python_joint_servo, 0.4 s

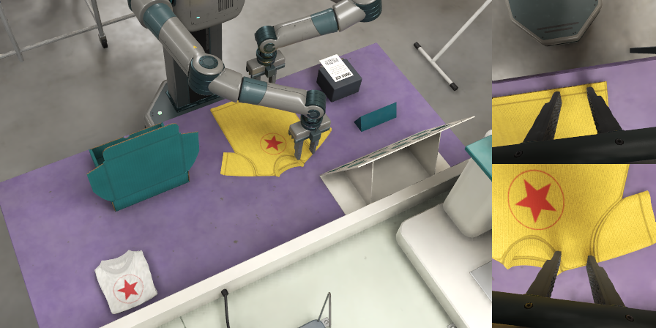R joints 92 -1 -101 56 -82 82 -124, 715 62 19, 0 0 -100, 0 100 0, 46. L joints 99 23 -106 131 -92 75 -73, 414 61 18, 0 0 -100, 0 100 0, 46. Torso joints 597. Base. Camera 1621 -663 1669, -48 26 -84, 45 89 2
right.servo_j([1.612, -0.018, -1.765, 0.976, -1.427, 1.428, -2.161])
right.gripper.move(0.046)
left.servo_j([1.732, 0.404, -1.858, 2.290, -1.611, 1.312, -1.271])
left.gripper.move(0.046)
torso.move(0.597)
base.move(0.000, 0.000, 0.000)

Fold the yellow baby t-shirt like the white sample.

right.servo_j([1.607, -0.017, -1.767, 0.977, -1.431, 1.423, -2.161])
left.servo_j([1.726, 0.404, -1.862, 2.289, -1.620, 1.310, -1.269])
